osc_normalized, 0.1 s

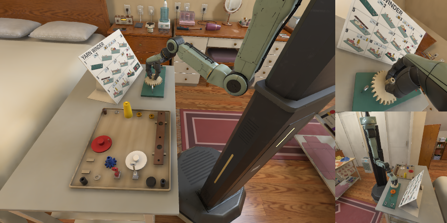R 498 203 93, 3 2 -100, 91 42 3, 10, tips 20 40 148, 31 69 150, 8 70 149, -13 52 68. Base. Camera -282 526 630, 62 -35 -70, -45 -89 5

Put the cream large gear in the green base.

[-0.001, 0.000, -0.041, 0.000, 0.000, 0.000, 1.00, 0.000, 0.000, 0.000, 0.000, 0.000, 0.000, 0.000, 0.000, 0.000, 0.000, 0.000, 0.000, 0.000, 0.000, 0.000]
